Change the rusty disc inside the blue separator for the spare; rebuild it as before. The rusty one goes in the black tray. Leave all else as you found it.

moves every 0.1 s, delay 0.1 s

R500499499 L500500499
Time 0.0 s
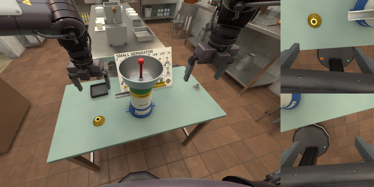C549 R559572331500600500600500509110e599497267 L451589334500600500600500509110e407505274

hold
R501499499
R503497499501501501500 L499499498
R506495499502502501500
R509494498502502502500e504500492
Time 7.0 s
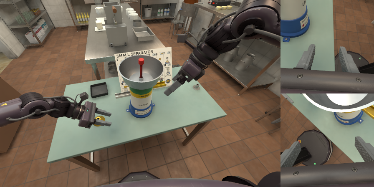C549 R531581330453588502546522586110e618533278 L465627315583555508515492401048e372552248

L503506494510506494500
L502502497
hold
hold
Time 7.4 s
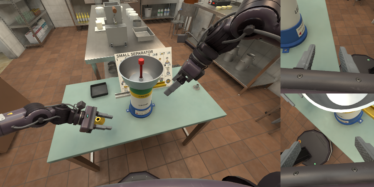C549 R531581330453588502546522586110e618533278 L466629313586550508509500400048e372554248

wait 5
R500498499 L500497498
R500492499e499492501 L500492498e500493501
R500484499e499484501 L500484499e501485502
R501477499e499480501 L500477500e500480502
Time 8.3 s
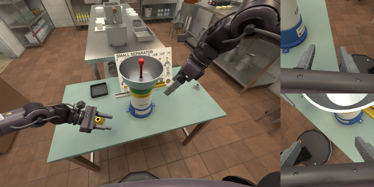C549 R531581330453588502546523586110e618532278 L466628313586550508509500400048e372553247

R501476499e499480502 L500476499e500481501
R500478499e499479502 L501478499e500481501
R500481499e499480501 L501480499e501480503
R500484499e500483501 L500484499e501482503
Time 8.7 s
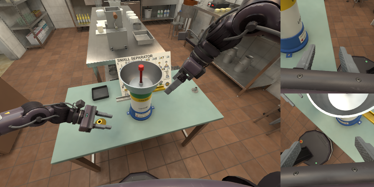C549 R531579330453588502546522586110e618531278 L466626313586550508510500400048e372552247

R500490499e500487501 L500490499e502487505
Re500494502 Le501493506
L500500499
hold
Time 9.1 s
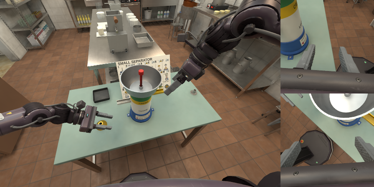C549 R531581330453588502546523586110e618533278 L466628313586550508509500400048e372554248

hold
R500499498
B504497502
B512491506
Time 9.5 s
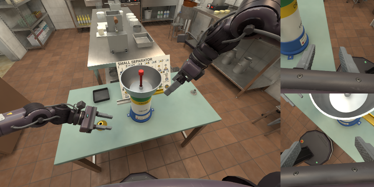C549 R531581330453588502546522586110e618533279 L466628314586550508509500400048e372554248

B522483512
B532475518
B539470522
B544467524
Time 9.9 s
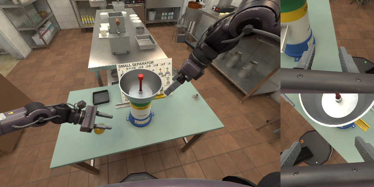C549 R531581331453588502546522586110e618533279 L466628314586550508510500400048e373554249

B546465524
R499498496 B545466524
B541469523
B535473520
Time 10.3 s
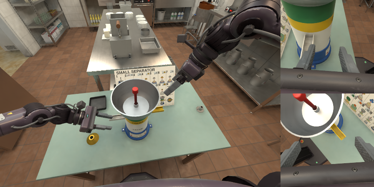C549 R531581329453588502546523586110e617533277 L465628313586550508509500400048e371554247

B527479515
B518487510
B508494504
hold
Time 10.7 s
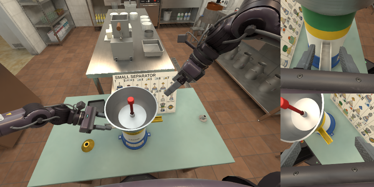C549 R531581329453588502546523586110e617533276 L465628312586551508509500400048e371553246

hold
hold
hold
hold
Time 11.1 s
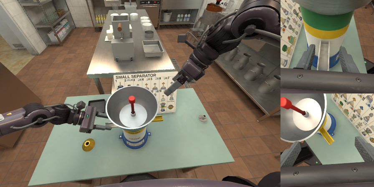C549 R531581330453588502546522586110e618533279 L466628314586550508509500400048e372554248

hold
hold
hold
hold
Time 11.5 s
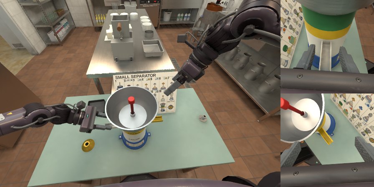C549 R531581330453588502546523586110e618533278 L466628313586550508509500400048e372554248

R495501501500500500460
R488502505500500500460
R477504509500500500460
R467507511500501500460
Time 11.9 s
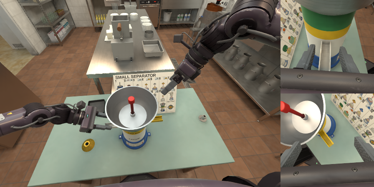C549 R525582332453588502546523586093e614531282 L466628313586550508509500400048e372554248

R463509512501501500460
R465510511501501501461
R476510507
R488508503e489498509
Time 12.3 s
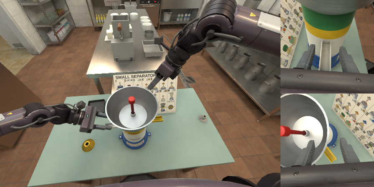C549 R511587337453588502547523585040e606531292 L466628313586550508509500400048e373554247

R496504500
hold
hold
hold
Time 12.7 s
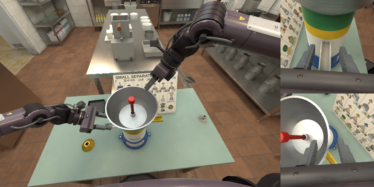C549 R510588337453588503547522585040e605530292 L466628313586550508509500400048e372554248

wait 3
R501499498
hold
hold
R501499499
hold
R500502499
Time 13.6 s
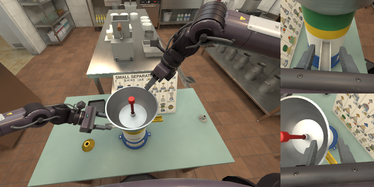C549 R510588337453588503547522585040e605530292 L466628313586550508509500400048e372554248

R497507500
R493514500
R490521500
R489523501
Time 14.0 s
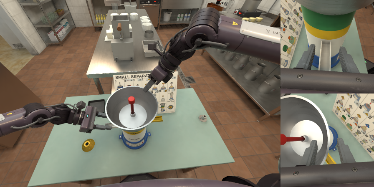C549 R507594338453588503547523585040e603532295 L466628313586550508509500400048e372554248

R489521500
R491516499500501500500
R495511499
R498506499500500500500
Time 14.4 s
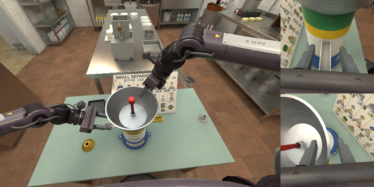C549 R503601338453588503548523585040e601535297 L466628313586550508509500400048e372554247

hold
hold
R501499499500500500460
hold
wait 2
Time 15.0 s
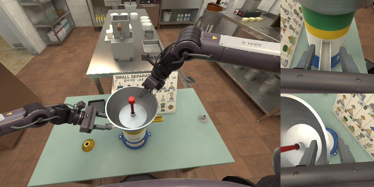C549 R503602338453588503547523585039e600535298 L466628313586550508509500400048e372554248

hold
hold
hold
hold
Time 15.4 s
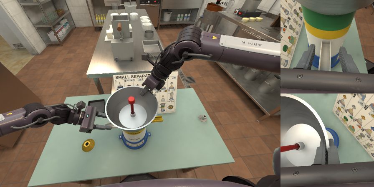C549 R503602338453588502547523585003e600535298 L466628313586550508509500400048e372554248

R501496499
R501491499
R501483498
R503477495e500489496
